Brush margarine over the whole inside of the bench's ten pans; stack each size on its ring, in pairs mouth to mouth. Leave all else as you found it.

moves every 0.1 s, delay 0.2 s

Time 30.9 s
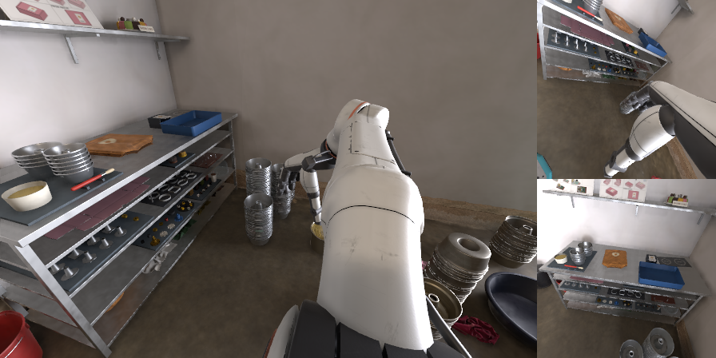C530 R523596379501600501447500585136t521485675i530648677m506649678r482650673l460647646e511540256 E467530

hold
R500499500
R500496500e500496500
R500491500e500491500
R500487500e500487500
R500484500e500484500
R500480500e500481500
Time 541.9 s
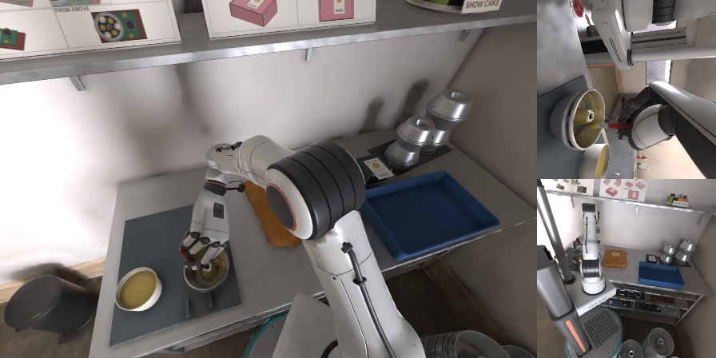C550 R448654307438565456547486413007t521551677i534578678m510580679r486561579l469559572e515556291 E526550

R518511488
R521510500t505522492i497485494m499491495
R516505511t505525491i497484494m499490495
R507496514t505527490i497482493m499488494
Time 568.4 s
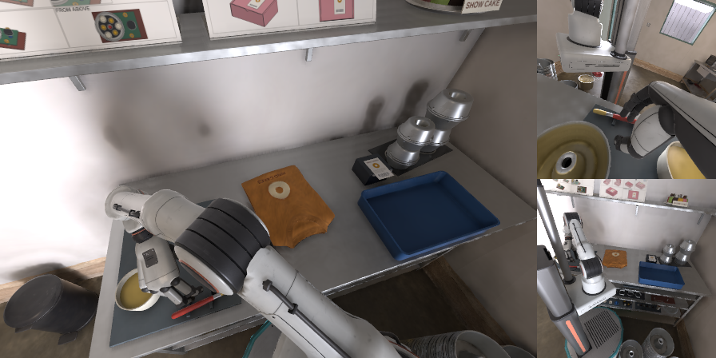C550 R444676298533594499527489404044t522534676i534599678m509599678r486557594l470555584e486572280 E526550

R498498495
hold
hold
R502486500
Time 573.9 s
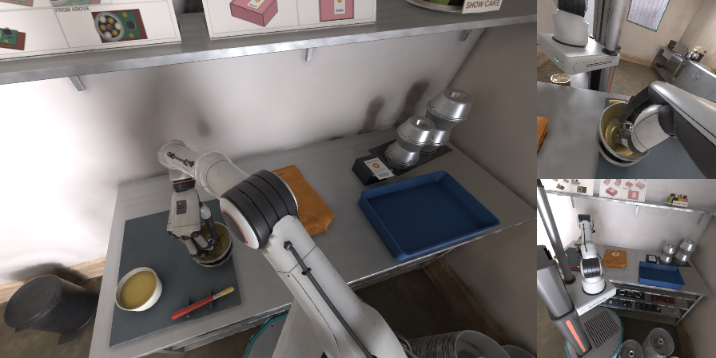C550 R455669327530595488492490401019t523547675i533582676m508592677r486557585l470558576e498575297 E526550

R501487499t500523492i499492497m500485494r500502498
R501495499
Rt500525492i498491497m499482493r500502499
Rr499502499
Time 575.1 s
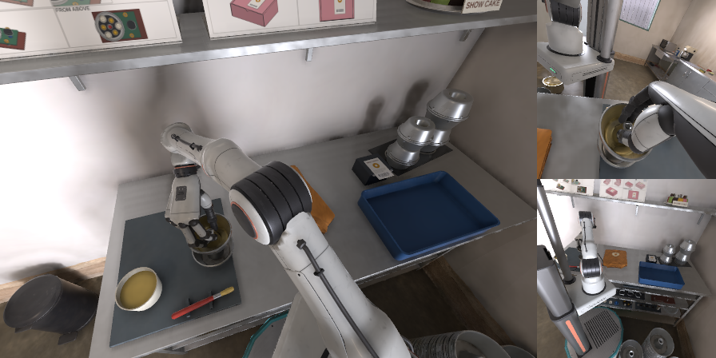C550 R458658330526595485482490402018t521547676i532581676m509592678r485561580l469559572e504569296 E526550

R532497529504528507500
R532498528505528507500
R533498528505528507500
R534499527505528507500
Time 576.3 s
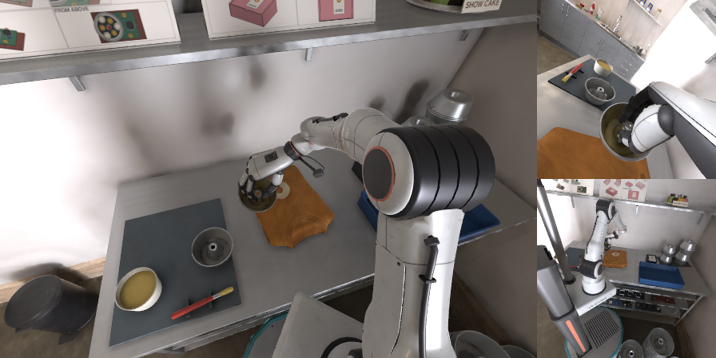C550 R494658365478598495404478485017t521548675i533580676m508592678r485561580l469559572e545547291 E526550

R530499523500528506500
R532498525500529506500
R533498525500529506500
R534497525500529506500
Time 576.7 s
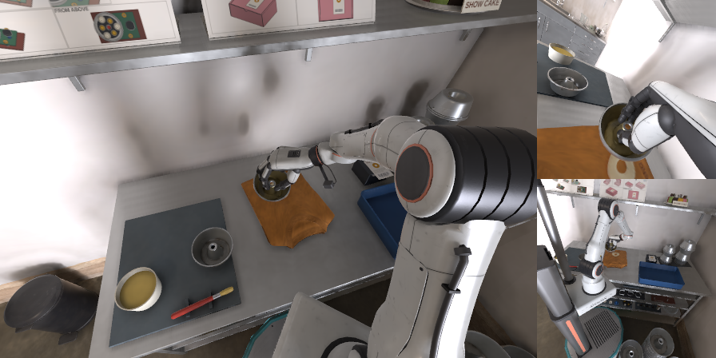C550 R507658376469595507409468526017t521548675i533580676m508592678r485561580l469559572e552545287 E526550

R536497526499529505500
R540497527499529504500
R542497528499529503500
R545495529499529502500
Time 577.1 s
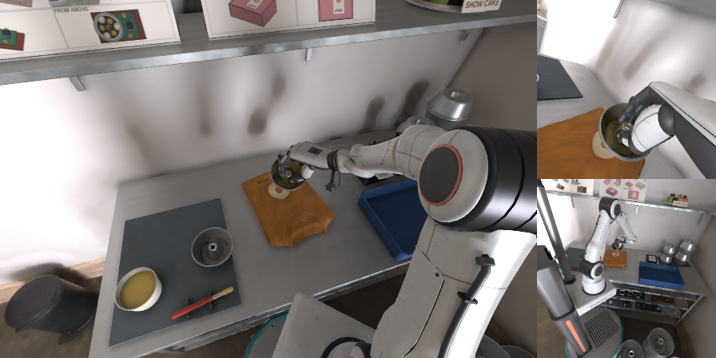C550 R522657388465592519432461563017t521548675i533580676m508592678r485561580l469559572e556543283 E526550

R548493529498529500500
R550490530498529499500
R551486531499528497500
R553480532499527495500
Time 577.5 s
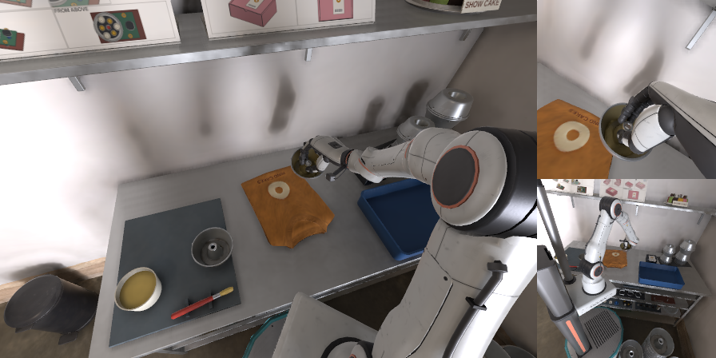C550 R542656402472591530467462586017t521548675i533580676m508592678r485561580l469559572e558542281 E526550

R552476531499525494500
R550471531499524494500t500524492i499495498m500480491
R547468529499521494500
R539469523500517495500
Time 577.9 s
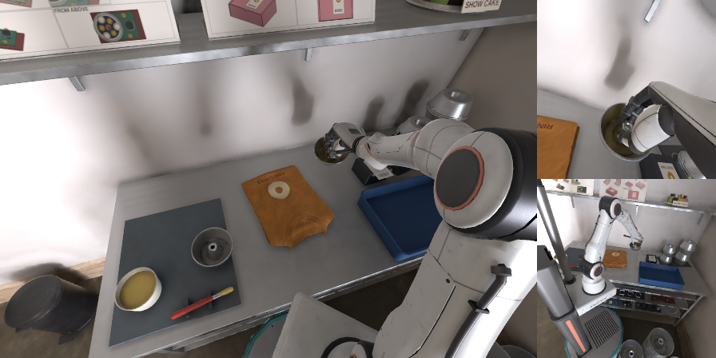C550 R563651414487593534499465594017t521548675i533580676m508592678r485561580l469559572e558542281 E526550

R531473517501512496500
R527475516500510496500
R528473516500510497500
R537470519499513498500
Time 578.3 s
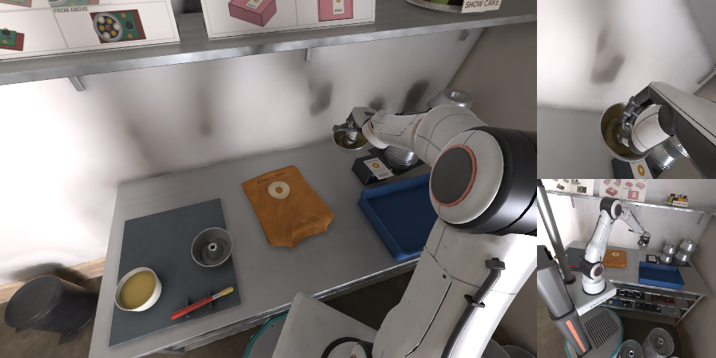C550 R584640424503594534525466591017t521547676i533580676m509592677r485561580l469559572e558543282 E526550

R549464522499516498500
R556465521500518500500
R559467518500518501500
R561472515500518503500
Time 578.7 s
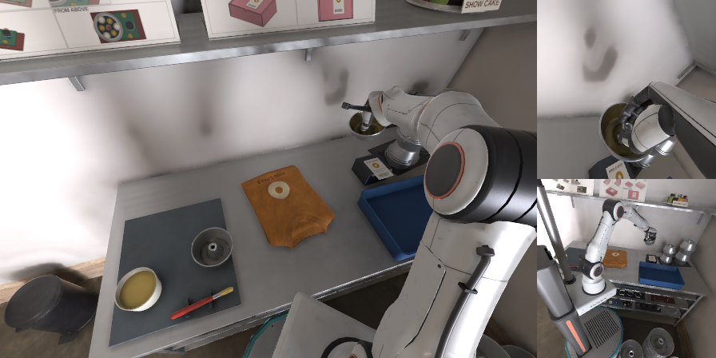C550 R601629432512595530541467585017t521547676i533580676m509592677r485561580l469559572e561546287 E526550

R562477513501517505500
R563485510502515508500
R560491506503513509500
R555496503503511509500
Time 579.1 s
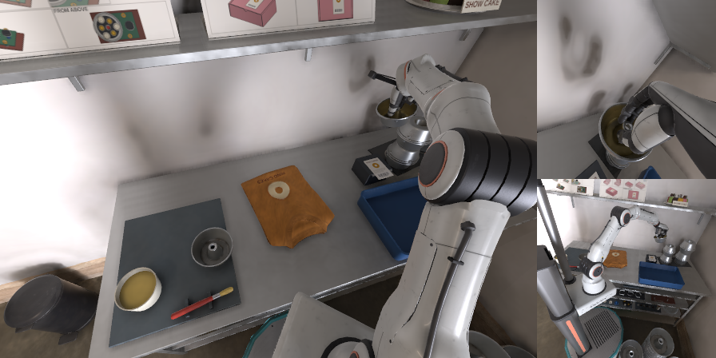C550 R627618438513596526564472571017t521547676i533580676m509592677r485561580l469559572e568555297 E526550

R550499500504508510500
R542501498504506509500
R533501496504504507500
R519500497503502504500
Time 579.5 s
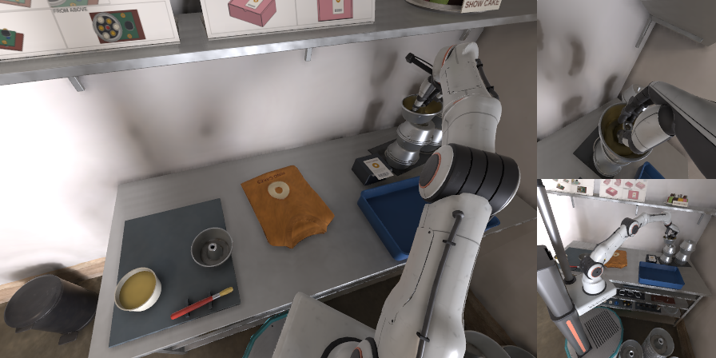C550 R648616440503596527578481560017t521547676i533580676m509592677r485561580l469559572e581571306 E526550

R508499498
Ri499496499m498479490
hold
hold
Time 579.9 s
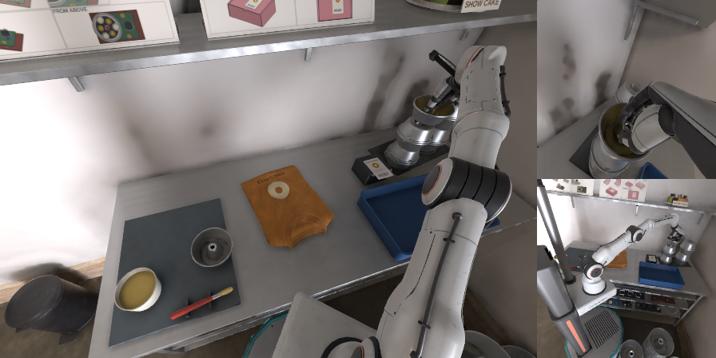C550 R660617439495595531582487556017t520547676i533580676m509592677r485561580l469559572e588580308 E526550

hold
hold
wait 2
R499499498
hold
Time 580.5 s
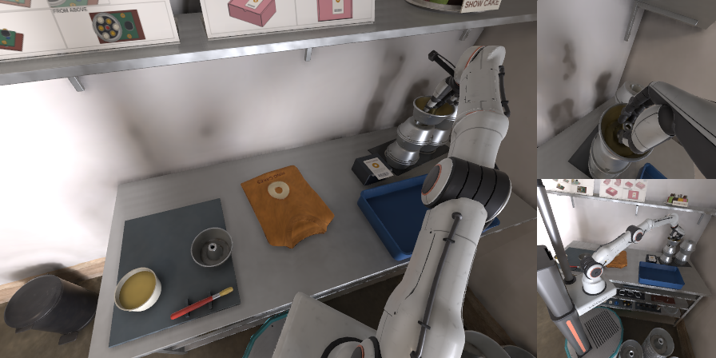C550 R660617439495595531582486556017t521547676i533580677m507591677r485561580l469559572e588580308 E526550

R499498498
hold
hold
R500505501500500502500
R501511503501500504500
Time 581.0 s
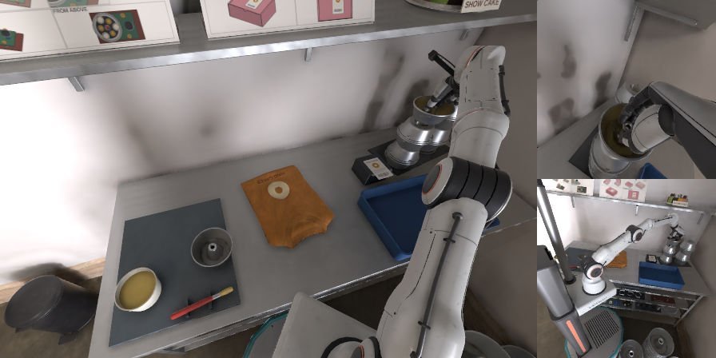C550 R659617439495595531582486556017t521547676i533580677m507591677r485561580l469559572e587579308 E526550

R501513502501500504500
R500509500
R499506498
R499506498
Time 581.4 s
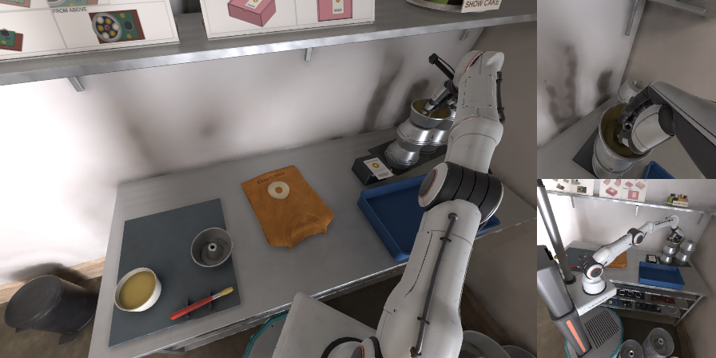C550 R660621440491595531582489555017t521547676i533580677m507591677r485561580l469559572e589585309 E526550

R500503498
hold
hold
R499503499t499518494i499497499m501484493
Rt500506499i500499500m500494498
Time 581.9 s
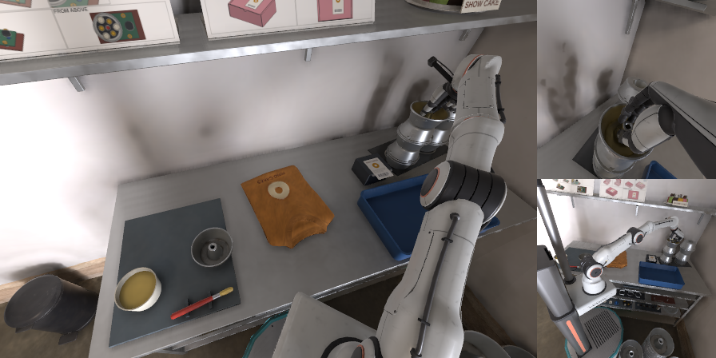C550 R660623440491594532583489555017t521548675i533580677m507592677r485561580l469559572e589583309 E526550

Rt500499500i500501500m499500500
Rt500499500i500501500m499501500
Rt500498500i500502500m500502500
Rt499498500i500502500m500502500
Rt499494500i500508500m500505500r500499502l500499502
Rt500487500i500517500m501511500r500498506
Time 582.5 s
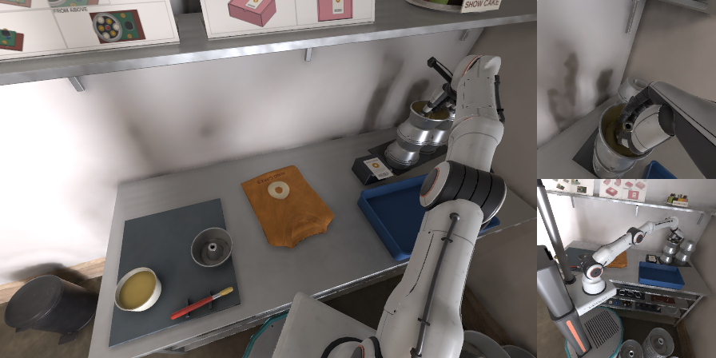C550 R660623440491594532583489555022t521545676i533582677m507594678r485561580l469559572e589583309 E526550

Rt500489500i500515501m502510500r500498505l501497507
Rt501494501m502504500r500498509l501499504
R500497498l502497505
R500489498502500499500r500499507l501498504
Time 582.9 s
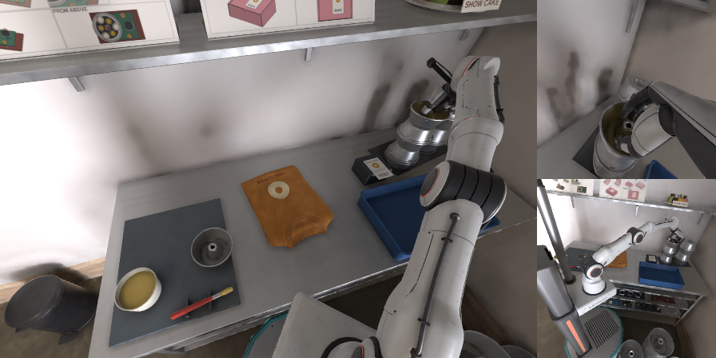C550 R660624440491594532583489555046t521534676i533598677m508604678r486559585l469557576e589583309 E526550

R499479498504500498500t500499500r500500503l501498504
R498474497506500497500m500498500r500500502
R496477497508500496500m500497500l500501502
R488481498508498495500
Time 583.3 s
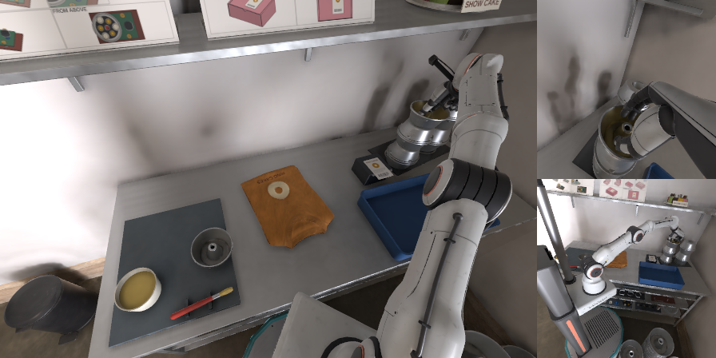C550 R660619440492594534582487555048t521532677i533600678m509604678r486557593l470554582e588579307 E526550

R477483499507495493500
R463485498507493491500
R453488495507491490500l501500501
R446492490506489490500
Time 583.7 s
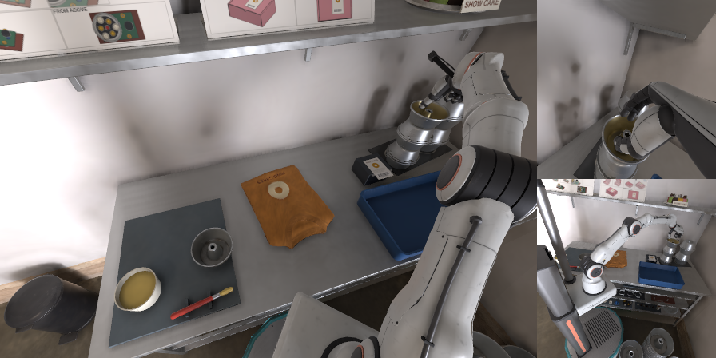C550 R655611441498590544579474556047t521532677i533600678m509601678r486557594l469555584e582565300 E526550

R443496486506488491500
R453499485505489493500
R469501487503493495500
R480503491502495497500
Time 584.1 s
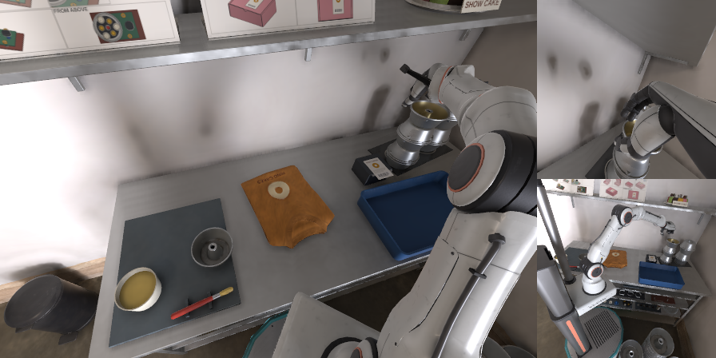C550 R633606438504584554564456563047t521532677i533600678m509601678r486557594l470555585e571549288 E526550

R480504493501496498500
R478503492501495499500
R479501491502495498500
R480502491502495498500
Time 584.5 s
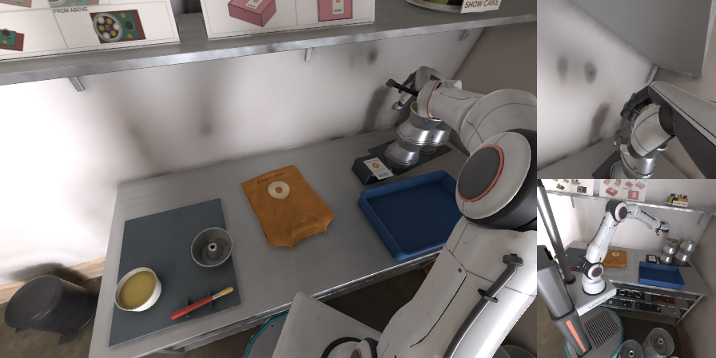C550 R623607434505582557555450567047t521532677i533600678m509601678r486557594l470555585e566544281 E526550

R472504486503493496500
R456509475504487493500
R446513466505483492500
R443517464505481492500
